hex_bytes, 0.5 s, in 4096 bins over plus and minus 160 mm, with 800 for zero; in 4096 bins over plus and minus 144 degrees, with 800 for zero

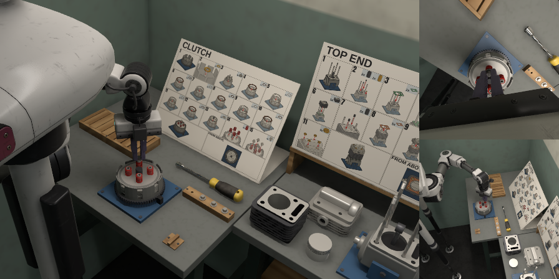R -139 733 911, 0 100 0, 96 0 27, 9. Base. Camera 1643, 4 59 80, 100 -6 0

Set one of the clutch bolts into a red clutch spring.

803804803800800B77FF6800800800
